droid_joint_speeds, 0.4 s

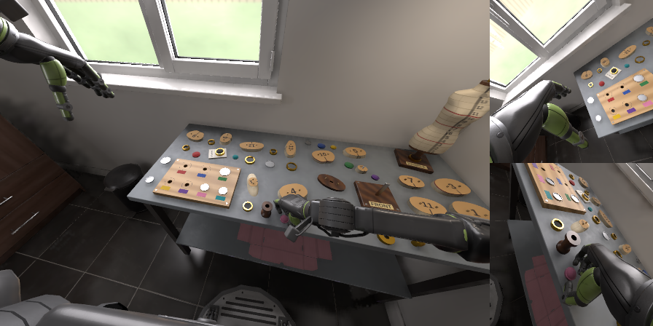R joints 70 50 -95 131 -144 59 -123, 377 -90 1, 0 1 -100, 81 58 0, 23, tips 17 21 106, 17 73 108, 6 44 74, -10 40 66, -21 39 59. L joints 114 77 -70 99 88 -98 22, 424 419 360, 0 0 -100, -100 0 0, 96, tips 15 12 123, 21 -106 124, 4 -106 125, -13 -107 122, -28 -104 102. Torso joints 318. Base. Head 7 45. Camera 102 12 530, 71 9 -70, 13 -99 0

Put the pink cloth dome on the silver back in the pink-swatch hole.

[-0.03, -0.01, -0.01, -0.02, -0.04, -0.02, 0.01, 0.78, -0.001, 0.005, 0.000, 0.000, -0.007, -0.001, 0.000, 0.000, 0.000, 0.000, 0.000, 0.000, 0.000, 0.000, 0.000, 0.00, 0.00, 0.00, 0.00, 0.00, 0.00, 0.00, 0.00, 0.000, 0.000, 0.000, 0.000, 0.000, 0.000, 0.000, 0.000, 0.000, 0.000, 0.000, 0.000, 0.000, 0.000, 0.000, 0.000, 0.000, 0.000, 0.000, 0.00, 0.00]
